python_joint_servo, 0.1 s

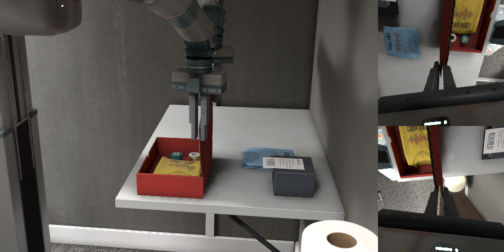R joints 90 36 -119 114 77 -64 4, 518 -180 199, 0 0 -100, 97 -24 0, 14. L joints 73 38 -96 113 71 -80 1, 519 159 199, 0 0 -100, -97 -23 0, 10. Torso joints 898. Base. Camera 646 -1348 634, -12 94 -33, 99 13 0
right.servo_j([1.562, 0.633, -2.071, 1.985, 1.340, -1.114, 0.078])
right.gripper.move(0.014)
left.servo_j([1.274, 0.658, -1.674, 1.973, 1.234, -1.404, 0.014])
left.gripper.move(0.010)
torso.move(0.898)
base.move(0.000, 0.000, 0.000)

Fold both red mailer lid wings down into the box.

right.servo_j([1.552, 0.633, -2.065, 1.998, 1.327, -1.121, 0.234])
right.gripper.move(0.011)
left.servo_j([1.255, 0.660, -1.658, 1.988, 1.220, -1.419, 0.172])
torso.move(0.900)
